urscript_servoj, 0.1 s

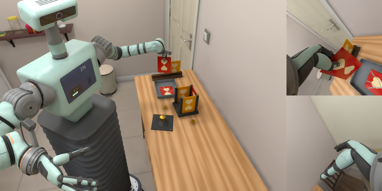R joints 3 77 25 127 -132 55 -86, 446 -340 582, 61 74 -27, 77 -63 1, 81, tips 13 -10 103, 18 89 104, 3 90 105. L joints -28 49 40 102 52 -111 109, 142 720 239, -2 9 -100, 20 -98 -9, 0, tips 13 -35 104, 20 -44 105, 5 -44 105. Torso joints 427. Base. Camera 709 -501 1008, -41 65 -63, 87 49 -6
servoj([0.0483, 1.3406, 0.4321, 2.2123, -2.2964, 0.9686, -1.5003]) # right
rq_move(0) # right
set_thumb([0.013, -0.010, 0.103]) # right
set_index([0.018, 0.089, 0.104]) # right
set_middle([0.003, 0.090, 0.105]) # right
servoj([-0.4968, 0.8470, 0.6973, 1.7717, 0.9051, -1.9317, 1.9110]) # left
rq_move(255) # left
set_thumb([0.013, -0.035, 0.104]) # left
set_index([0.020, -0.044, 0.105]) # left
set_middle([0.005, -0.044, 0.105]) # left
set_torso([0.427])
set_base([0.000, 0.000, 0.0000])

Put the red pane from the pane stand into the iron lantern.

servoj([0.0479, 1.3403, 0.4327, 2.2117, -2.2951, 0.9681, -1.5015]) # right
servoj([-0.5133, 0.8603, 0.6691, 1.9226, 0.9552, -1.9456, 1.8552]) # left
set_thumb([0.018, -0.069, 0.082]) # left
set_index([0.015, -0.025, 0.095]) # left
set_middle([0.003, -0.026, 0.093]) # left
